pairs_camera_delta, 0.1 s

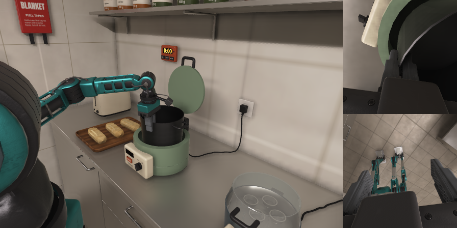R -103 199 180, -2 93 37, -3 37 -93, 94. L -88 58 935, 2 89 45, 49 -40 77, 9. Camera 628, 2 -93 -37

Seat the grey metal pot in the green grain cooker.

R: position x=+0 y=+0 z=+0 | L: position x=-2 y=+31 z=+13 rotation rx=+0.6 ry=+0.1 rz=-0.4 grip=-9
